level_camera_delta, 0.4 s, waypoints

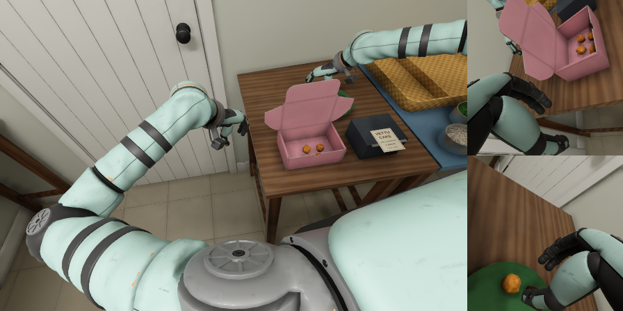R 247 535 665, 4 100 6, -84 0 54, 37, tips 13 15 104, 18 64 105, 4 64 105. L -41 461 406, -6 100 6, -74 0 -67, 40, tips 12 -13 104, 18 -65 105, 4 -66 105. Base. Camera 614, -8 80 60, 100 9 0

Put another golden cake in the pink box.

R500557499500501500499t500500500i500500500m500500500 L500500500t500500500i500500500m500500500 B500500500
